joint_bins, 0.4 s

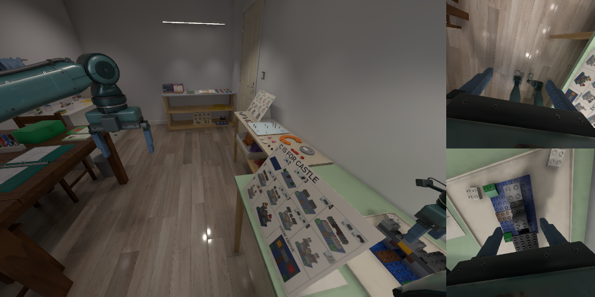R joints 53 107 -77 89 -78 67 -16, 252 -643 123, 1 0 -100, -6 -100 0, 78. L joints 108 31 -90 74 103 -103 44, 533 184 345, 0 0 -100, 0 -100 0, 110. Torso joints 398. Base. Camera 118 -17 570, 85 -16 -51, -19 -98 0

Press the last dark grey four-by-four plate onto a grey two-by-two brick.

128 129 127 129 129 127 128 180 129 129 128 130 128 128 129 255 128 115 128 128
